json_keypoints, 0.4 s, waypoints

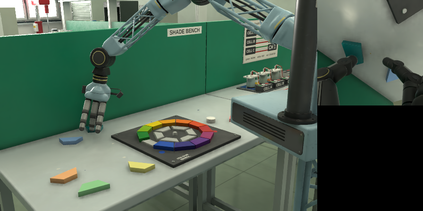R 689 556 37, 2 21 -98, -95 32 5, 56, tips 0 -41 176, 30 125 157, 0 39 178, -30 125 157. Base. Camera -628 779 496, 89 -35 -29, -37 -93 -3
{"arm": {"points": [687.0, 530.9, 154.0, 724.9, 544.4, 34.7, 652.8, 568.4, 38.8], "thumb": [0.0, -40.6, 175.8], "index": [30.3, 124.9, 156.7], "middle": [0.0, 38.8, 178.1], "ring": [-30.3, 124.9, 156.7]}, "base": [0.0, 0.0, 0.000]}

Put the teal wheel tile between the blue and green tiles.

{"arm": {"points": [684.9, 524.2, 144.2, 723.2, 537.8, 25.0, 651.0, 561.9, 28.9], "thumb": [0.0, -40.3, 175.8], "index": [30.3, 125.6, 156.7], "middle": [0.0, 38.9, 178.0], "ring": [-30.3, 125.6, 156.7]}}
